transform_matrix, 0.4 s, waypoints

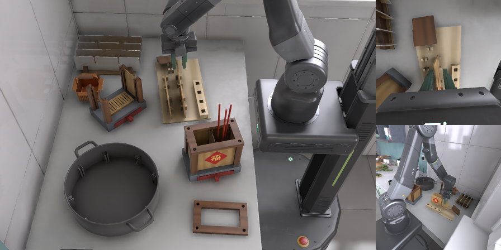R 432 -148 899, -1 0 -100, -99 -16 1, 23. Camera 393 872 1893, 0 -61 -79, -100 -2 1
matrix: 0.159 -0.987 -0.007 0.432 -0.987 -0.159 -0.001 -0.148 0.000 0.007 -1.000 0.899; gripper: 0.023

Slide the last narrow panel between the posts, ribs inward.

matrix: 0.159 -0.987 -0.003 0.431 -0.987 -0.159 0.000 -0.148 0.000 0.003 -1.000 0.898; gripper: 0.000
